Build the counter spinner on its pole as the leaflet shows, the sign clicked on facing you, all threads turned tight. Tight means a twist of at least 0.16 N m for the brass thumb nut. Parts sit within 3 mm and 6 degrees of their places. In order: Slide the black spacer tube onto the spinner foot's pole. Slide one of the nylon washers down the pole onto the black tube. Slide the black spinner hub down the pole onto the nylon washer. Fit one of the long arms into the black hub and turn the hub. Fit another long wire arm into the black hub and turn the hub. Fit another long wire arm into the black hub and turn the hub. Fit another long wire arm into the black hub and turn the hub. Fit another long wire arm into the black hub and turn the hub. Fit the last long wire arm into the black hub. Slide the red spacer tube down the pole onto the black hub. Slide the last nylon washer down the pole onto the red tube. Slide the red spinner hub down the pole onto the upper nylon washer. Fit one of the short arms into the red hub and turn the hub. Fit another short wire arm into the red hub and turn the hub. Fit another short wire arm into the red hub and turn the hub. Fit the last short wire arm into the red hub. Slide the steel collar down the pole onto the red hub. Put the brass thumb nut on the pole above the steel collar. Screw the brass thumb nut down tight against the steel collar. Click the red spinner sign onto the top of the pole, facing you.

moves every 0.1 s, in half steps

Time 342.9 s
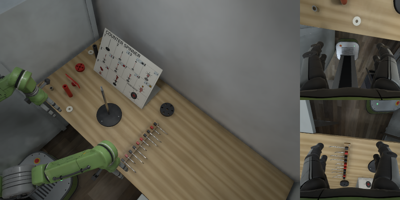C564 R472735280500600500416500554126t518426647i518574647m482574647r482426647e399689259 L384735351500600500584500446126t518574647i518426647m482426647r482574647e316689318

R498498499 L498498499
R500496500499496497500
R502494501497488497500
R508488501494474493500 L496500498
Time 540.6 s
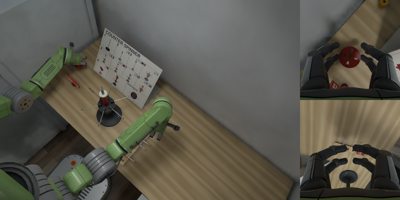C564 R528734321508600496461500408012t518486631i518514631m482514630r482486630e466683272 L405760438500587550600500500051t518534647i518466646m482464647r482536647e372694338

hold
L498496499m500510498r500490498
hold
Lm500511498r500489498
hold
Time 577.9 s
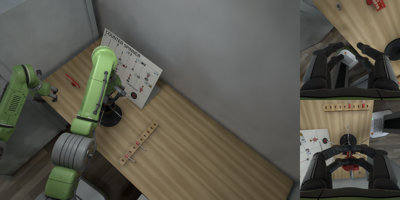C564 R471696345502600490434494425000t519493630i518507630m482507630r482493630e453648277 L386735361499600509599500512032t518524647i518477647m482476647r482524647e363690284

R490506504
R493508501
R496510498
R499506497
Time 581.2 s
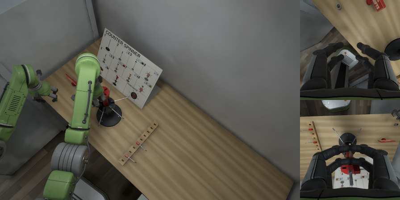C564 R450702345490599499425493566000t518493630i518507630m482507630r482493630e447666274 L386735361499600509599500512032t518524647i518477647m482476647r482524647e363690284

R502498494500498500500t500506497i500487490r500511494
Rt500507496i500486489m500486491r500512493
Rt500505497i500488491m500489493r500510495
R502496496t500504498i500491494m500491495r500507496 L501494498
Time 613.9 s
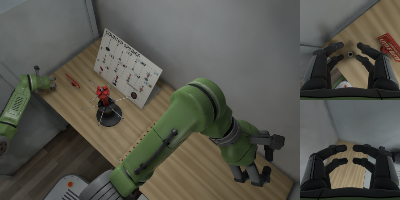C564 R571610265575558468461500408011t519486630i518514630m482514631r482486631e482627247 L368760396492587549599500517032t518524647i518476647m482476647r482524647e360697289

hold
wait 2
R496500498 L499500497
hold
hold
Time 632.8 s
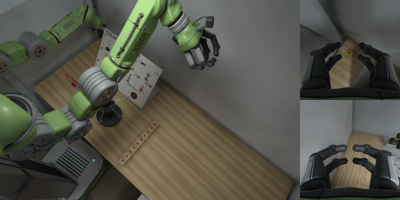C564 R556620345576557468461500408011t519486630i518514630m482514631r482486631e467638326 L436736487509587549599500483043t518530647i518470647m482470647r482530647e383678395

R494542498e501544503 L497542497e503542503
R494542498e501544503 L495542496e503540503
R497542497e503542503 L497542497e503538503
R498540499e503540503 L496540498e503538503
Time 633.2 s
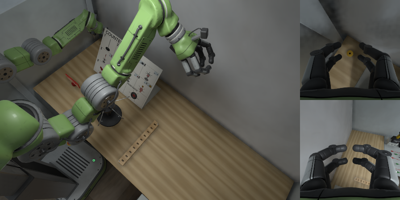C564 R556630345576557468461500408011t519486630i518514630m482514631r482486631e467648326 L435745487509587549599500483043t518530647i518470647m482470647r482530647e383688395

R498540499e503540503 L498540499e503538503
R496542498e501542503 L498540499e503538503
R496540498e503542503 L497540497e503538503
R496538498e503540503 L497538497e501538503
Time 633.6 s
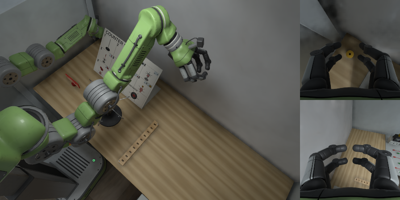C564 R556640345576557468461500408011t519486630i518514630m482514631r482486631e467657326 L436756487509587549599500483043t518530647i518470647m482470647r482530647e383697395

R496530498e503534503 L496530498e503536503
R497518497e503522503 L496518498e503526503
hold
hold
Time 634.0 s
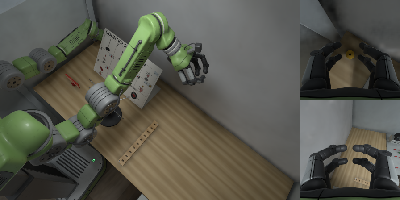C564 R556645345576557468461500408011t519486630i518514630m482514631r482486631e467661326 L435760487509587549599500483043t518530647i518470647m482470647r482530647e383703395

hold
hold
hold
L498506499
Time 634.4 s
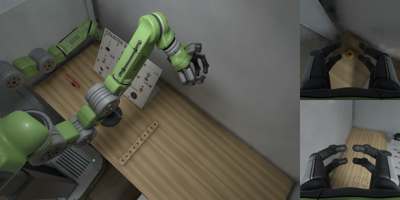C564 R556645344576557468461500408011t519486630i518514630m482514631r482486631e467661326 L435760487509587549599500483043t518530647i518470647m482470647r482530647e383703395

L499516502
L498526504
L498532504
L497532501
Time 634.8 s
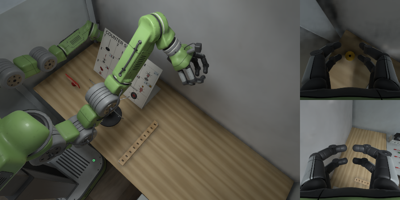C564 R556645344576557468461500408011t519486630i518514630m482514631r482486631e467661326 L436764488509587549599500483043t518530647i518470647m482470647r482530647e383702396

L498528499
L497520497
L497508497
L497504497
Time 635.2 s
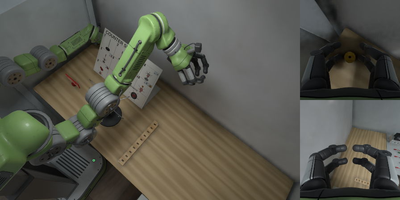C564 R556645344576557468461500408011t519486630i518514630m482514631r482486631e467661326 L436770488509587549599500483043t518530647i518470647m482470647r482530647e384701397

L496500498
hold
hold
Lt500497500i500503500m500503500r500497500
Lt500494500i500506500m500508500r500492500
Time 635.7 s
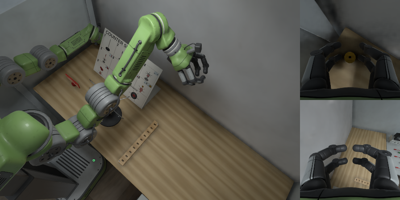C564 R556645344576557468461500408011t519486630i518514630m482514631r482486631e467661326 L436770488509587549599500483043t518530647i518470647m482470647r482530647e384701397

Lm500511500r500490500
Lt500494500i500506500m500505500r500495500
Lt500494500i500506500m500505500r500495500
Lt500496499i500505499m500505499r500495499
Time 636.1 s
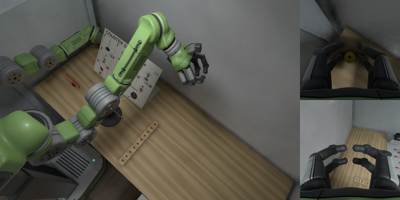C564 R556645344576557468461500408011t519486630i518514630m482514631r482486631e467661326 L436770488509587549599500483030t518522647i518477647m482477647r482522647e384701397

Lt500490496i500515494m500516494r500484494
Lt500485493i500523489m500526489r500475489
Lt500489495i500518492m500523491r500478491
Lt500496498i500507497m500520492r500481492
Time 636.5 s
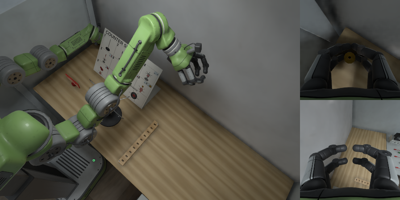C564 R556645344576557468461500408011t519486630i518514630m482514631r482486631e467661326 L436771488509587549599500483000t518509642i518496639m482479646r482520646e384701397

R496498498 Lt500510505i500485507m500502501r500499501
Lt500510505
Lm500503501r500499501
Li500494502m500504500r500497500
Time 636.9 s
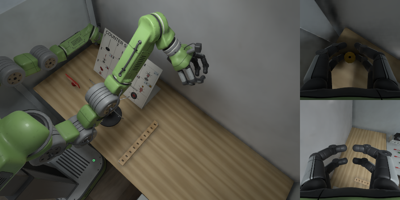C564 R556645344576557468461500408011t519486630i518514630m482514631r482486631e467661326 L436770488509587549599500483017t518517646i518484645m482478647r482522647e384701397

Lm500505500r500496500
L496494498
L497484497m500505499r500495499
L496464498m500506498r500494499
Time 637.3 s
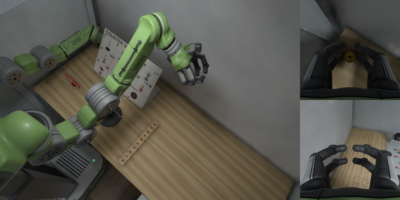C564 R556645345576557468461500408011t519486630i518514630m482514631r482486631e467661326 L436769488509587549599500483022t518519647i518481646m482479648r482522648e384701397

L497450497
L496450498m500506498r500493498
L497464497m500506498
L496480498m500507498r500492497
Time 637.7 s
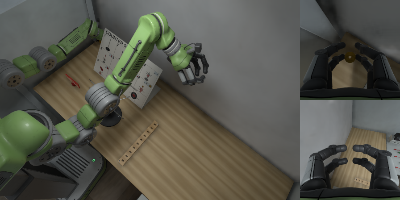C564 R556645344576557468461500408011t519486630i518514630m482514631r482486631e467661326 L436760488509587549599500483022t518519647i518481646m482479648r482522648e383701396

Lm500507497
Lm500508497r500492497
Lr500492497
Lr500491497
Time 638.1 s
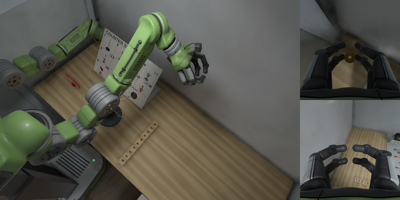C564 R556645345576557468461500408011t519486630i518514630m482514631r482486631e467661326 L436760489509587549599500483022t518519647i518481646m482479647r482521647e383701396

L497496497m500509497
R498502495500498500500 L494492493500502500500r500491497
R501510492500492500500 L490484487m500510497
R509522484501484503500 L481470473499504497500r500490497
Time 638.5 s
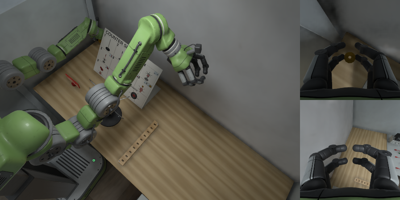C564 R557646344576557470464500407011t519486630i518514630m482514631r482486631e467663325 L435758487509587549598500482022t518519647i518481646m482479647r482521647e382703395

R516534472501474503500 L471456456497508497500
R520544463501464503500 L464442440495510496500m500511496
R523552460502460501500e511576451 L463432427495510496500r500489497e482516482
R522548462501462498500e510572454 L467430417495508496500
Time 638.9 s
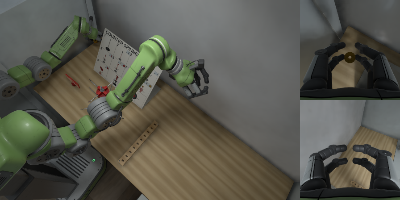C564 R561655338580559489487500401012t519486630i518514630m482514631r482486631e468675316 L429747476515587546597496476022t518519647i518481646m482479647r482521647e375710386

R518542471499468497500e507556462 L474434410495506496500m500511496
R511526483501480498500 L486438408495504496500m500512496r500488496
R504512491501490498500 L497440406
R499504497 L511444405497502501500r500487496
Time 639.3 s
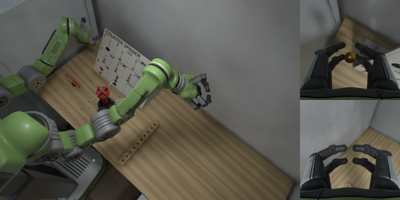C564 R565661334582558502503500400012t519486630i518514630m482514631r482486631e468683309 L426733456519587545596493473022t518519647i518481646m482479647r482521647e370714375

L524446404497502501500
R498500499500500500500 L538450407m500513496
L550454410r500487496
L563458415498502504500r500486496
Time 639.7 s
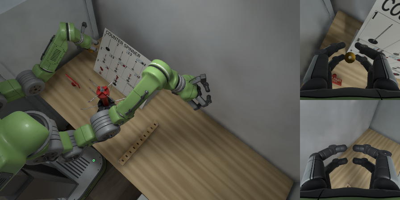C564 R565662334582557503504500400012t519486630i518514630m482514631r482486631e468684309 L433723437520588544596493472022t518519647i518481646m482479647r482521647e372711367

R496498498 L574460420500502504500m500514496
L581464429501502503500
L587468436501502503500r500486495
L593470443501504503500m500515495
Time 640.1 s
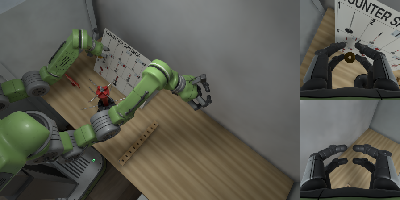C564 R565662334582557503503500400012t519486630i518514630m482514631r482486631e468684309 L451716422518588545595496470022t518519647i518481646m482479647r482520647e383704363

L597474449501506503500r500485495
L595476457503506503500
L585478466m500516495
L567482473502504501500r500485495
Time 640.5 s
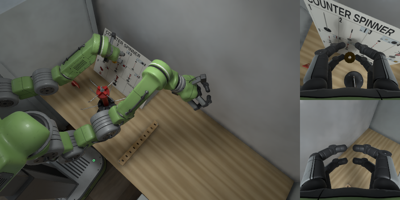C564 R565662334582557503503500400012t519486630i518514630m482514631r482486631e468684309 L471711412516588546595500468022t518519647i518481646m482479647r482520647e398694361

L542488482m500516494
L521494491501504498500
L505496498m500517494r500484494
hold
